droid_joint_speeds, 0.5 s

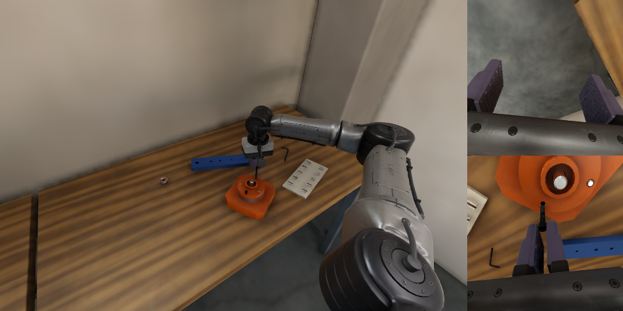R joints 104 111 -107 104 -96 88 -122, 256 -660 993, 0 0 -100, 90 44 0, 8. L joints 101 27 -86 97 101 -98 71, 517 82 1158, 0 0 -100, 0 -100 0, 94. Torso joints 358. Base. Head -75 40. Camera 182 -82 1517, 20 -74 -65, -97 -26 0

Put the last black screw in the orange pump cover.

[-0.03, -0.01, -0.06, -0.01, -0.01, -0.09, 0.00, 1.00, 0.00, 0.00, 0.00, 0.00, 0.00, 0.00, 0.00, 0.00, 0.000, 0.000, 0.000, 0.000, 0.00, 0.00]
